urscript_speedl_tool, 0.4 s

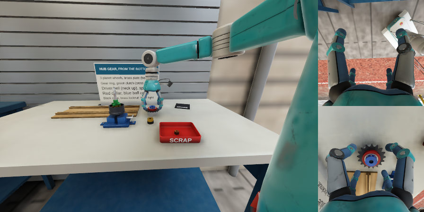R -34 166 514, 0 100 0, -64 0 -77, 85, tips 0 -49 124, 50 0 124, 0 49 123, -50 0 123. L -456 87 4, 0 100 0, 70 0 72, 126, tips 0 73 123, 73 0 123, 0 -73 123, -73 0 123. Base. Head -46 18. Camera 217, 0 32 95, 100 0 0

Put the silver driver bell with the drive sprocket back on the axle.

speedl(in_tool([0.000, 0.000, 0.079, 0.00, 0.00, 0.00]), a=5) # right
rq_move(83) # right
set_thumb([0.000, 0.000, 0.000]) # right
set_index([0.000, 0.000, 0.000]) # right
set_middle([0.000, 0.000, 0.000]) # right
set_ring([0.000, 0.000, 0.000]) # right
speedl(in_tool([0.000, 0.000, 0.000, 0.00, 0.00, 0.00]), a=5) # left
rq_move(0) # left
set_thumb([0.000, 0.000, 0.000]) # left
set_index([0.000, 0.000, 0.000]) # left
set_middle([0.000, 0.000, 0.000]) # left
set_ring([0.000, 0.000, 0.000]) # left
set_base([0.000, 0.000, 0.000])
set_head([0.00, 0.00])
